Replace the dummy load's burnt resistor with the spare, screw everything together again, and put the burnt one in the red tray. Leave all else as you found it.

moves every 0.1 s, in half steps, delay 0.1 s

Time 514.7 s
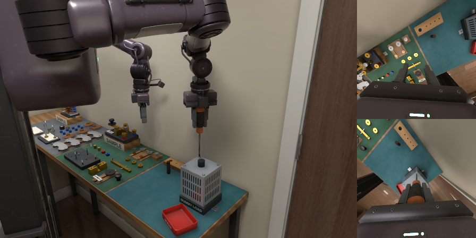C521 R520592465500600500599500517029e516497395 L462603512500600500524500403044e401503539

R500502496500522500500
R499502497500522500500
R499502497500520500500e496502507
R499502497500520500500
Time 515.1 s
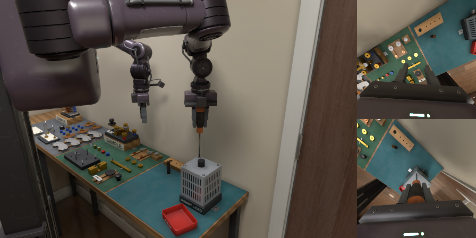C521 R520592465500600500600500504029e516498395 L462603512500600500524500403044e401503539

R499498497500500500500
hold
hold
hold
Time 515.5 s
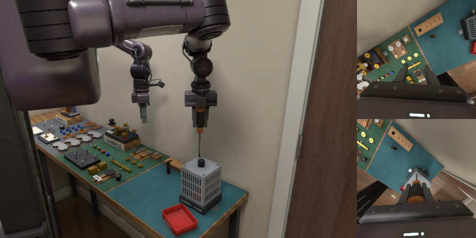C521 R520592465499600500600501502029e516497395 L462603512500600500524500403044e401503539

hold
R497498496501502498500
R497500496501510498500e498496503
R497502496500520500500e496496507
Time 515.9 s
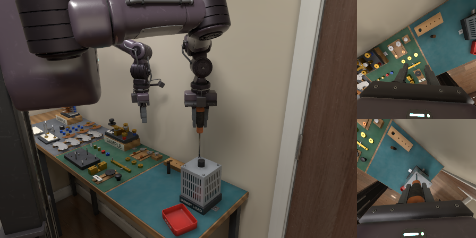C521 R520592465500600500600500499029e516497395 L462603512500600500524500403044e401503539

R497504496500524500500
R499504497500526500500
R499504497500520500500
hold
